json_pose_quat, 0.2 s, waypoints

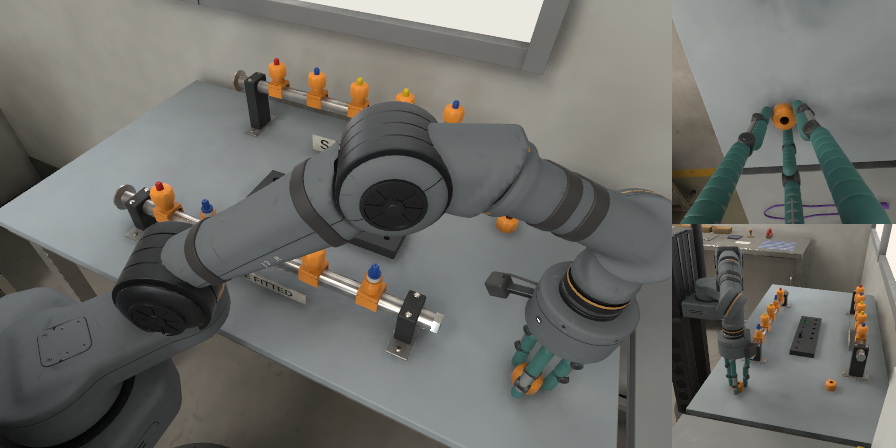R 362 -513 20, 1 0 -100, 79 62 1, 40. Base. Camera -2 -379 600, 64 30 -71, 43 -90 1
{"arm": {"position": [0.362, -0.513, 0.020], "rotation": [0.004, 0.437, 0.899, 0.004], "gripper": 0.040}, "base": [0.000, 0.000, 0.000]}

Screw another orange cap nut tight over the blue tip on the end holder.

{"arm": {"position": [0.362, -0.512, 0.020], "gripper": 0.032}}
